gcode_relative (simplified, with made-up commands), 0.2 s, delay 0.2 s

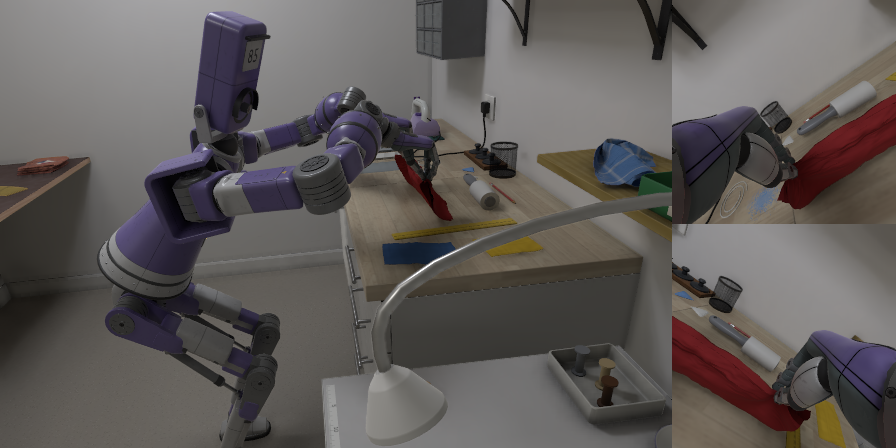R 635 -58 986, 28 1 -96, 96 4 28, 0, tips 13 40 125, 22 50 125, 4 50 126, -12 47 122. L 629 164 986, 28 1 -96, -96 -2 -28, 0, tips 19 -38 125, 21 -52 126, 5 -41 123, -13 -47 122. Base. Camera 367 -1184 1368, 2 91 -40, 100 -6 -8

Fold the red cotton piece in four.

T1 G91 G1 X-21.7 Y-0.9 Z-23.5 A0.4 B-1.2 C0.0 S0.0
T2 G91 G1 X-21.8 Y-0.8 Z-22.9 A0.3 B-1.4 C0.0 S0.2
